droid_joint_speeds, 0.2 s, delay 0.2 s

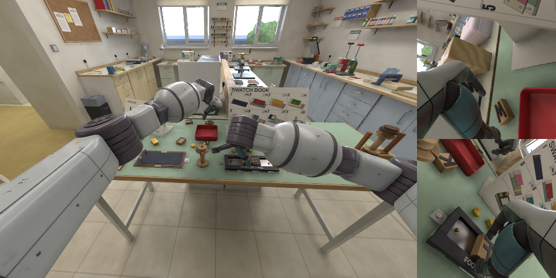R joints 94 49 -67 125 32 -111 61, 671 -235 41, -5 -39 -92, 99 -17 2, 27, tips 21 25 153, 22 90 154, 9 56 79. L joints 114 3 -79 46 62 -50 -20, 1046 -118 74, 40 25 -88, -54 84 0, 49, tips 22 -10 153, 22 -105 154, 8 -55 93. Torso joints 390. Camera 238 -10 476, 80 -10 -59, -12 -99 0

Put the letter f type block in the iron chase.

[0.00, 0.00, 0.00, 0.00, 0.00, 0.00, 0.00, 0.77, -0.005, -0.055, 0.005, -0.005, 0.051, 0.005, 0.000, 0.000, 0.000, -0.05, -0.05, 0.03, -0.13, 0.04, 0.08, -0.15, 0.64, 0.000, -0.009, 0.000, 0.000, 0.005, 0.000, 0.000, 0.000, 0.000, 0.000]
